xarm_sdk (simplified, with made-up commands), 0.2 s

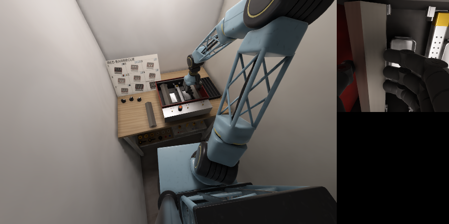R 629 -67 108, 2 -5 -100, -12 99 -5, 49, tips 0 -79 175, 30 -7 164, 0 -7 164, -30 -7 165. Base. Camera 9 194 795, 53 -7 -84, -13 -99 0
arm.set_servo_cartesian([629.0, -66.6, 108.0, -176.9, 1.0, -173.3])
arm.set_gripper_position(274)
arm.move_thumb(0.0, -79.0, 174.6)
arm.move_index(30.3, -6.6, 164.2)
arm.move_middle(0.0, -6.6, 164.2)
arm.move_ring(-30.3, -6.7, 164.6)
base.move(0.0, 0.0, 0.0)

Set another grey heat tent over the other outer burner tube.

arm.set_servo_cartesian([628.1, -66.5, 102.9, -176.7, 1.0, -173.3])
arm.set_gripper_position(190)
arm.move_thumb(0.0, -57.4, 177.7)
arm.move_index(30.3, -13.7, 159.4)
arm.move_middle(0.0, -13.7, 159.2)
arm.move_ring(-30.3, -13.9, 159.5)
base.move(-0.1, 0.0, 0.0)
